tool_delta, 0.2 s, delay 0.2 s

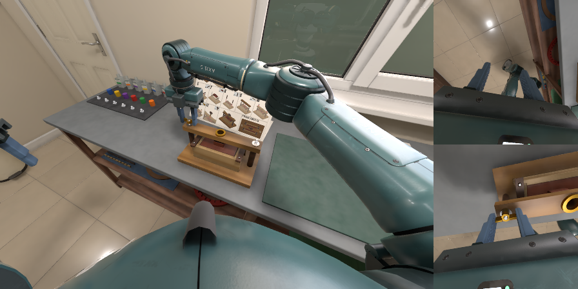R -102 318 428, 0 100 0, 94 0 -35, 39. L -452 259 183, 1 100 0, 87 0 50, 60. Base. Camera 477, 0 72 69, 100 0 0

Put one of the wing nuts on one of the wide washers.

R500500501500500502510 L500500500 B500500500
